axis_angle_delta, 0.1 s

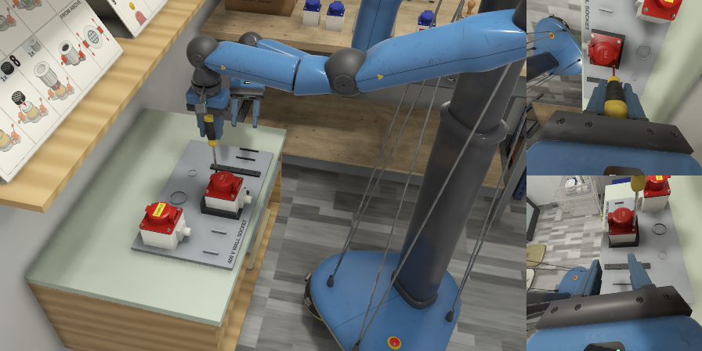R 412 -315 163, 43 64 -64, 83 -55 0, 47. L 538 -239 233, 0 0 -100, 74 -67 0, 30. Base. Camera 868 694 1025, -33 -64 -69, -89 46 -1

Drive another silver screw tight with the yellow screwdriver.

right position: 0.0 0.0 0.0
left position: 0.0 0.1 0.0; rotation: 0.00 0.00 1.00 27.0; gripper: 0.0
base: 0.0 0.0 0.0
